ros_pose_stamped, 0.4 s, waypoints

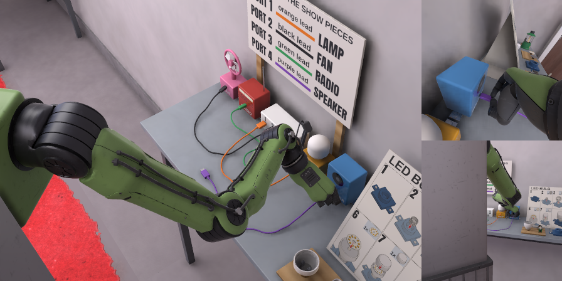R 382 -598 27, 24 -24 -94, -68 -73 1, 0, tips 14 38 106, 18 56 109, 7 44 63, -10 43 56. Base. Camera -428 -587 1127, 64 22 -74, 24 -97 -8
pose: {position: {x: 0.3815, y: -0.5984, z: 0.0274}, orientation: {x: 0.917, y: -0.359, z: 0.158, w: 0.069}}
gripper: {position: 0.0000}
thumb: {thumb_x: 0.0140, thumb_y: 0.0379, thumb_z: 0.1056}
index: {index_x: 0.0184, index_y: 0.0561, index_z: 0.1090}
middle: {middle_x: 0.0065, middle_y: 0.0444, middle_z: 0.0629}
ring: {ring_x: -0.0100, ring_y: 0.0428, ring_z: 0.0557}
base: {forward: 0.0000, left: 0.0000, turn_left: 0.000}

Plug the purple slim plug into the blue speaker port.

pose: {position: {x: 0.3925, y: -0.6032, z: 0.0308}, orientation: {x: 0.918, y: -0.360, z: 0.157, w: 0.062}}
thumb: {thumb_x: 0.0206, thumb_y: 0.0573, thumb_z: 0.0926}
index: {index_x: 0.0234, index_y: 0.0349, index_z: 0.0927}
middle: {middle_x: 0.0065, middle_y: 0.0443, middle_z: 0.0630}
ring: {ring_x: -0.0099, ring_y: 0.0428, ring_z: 0.0557}
base: {forward: -0.0002, left: 0.0000, turn_left: -0.001}
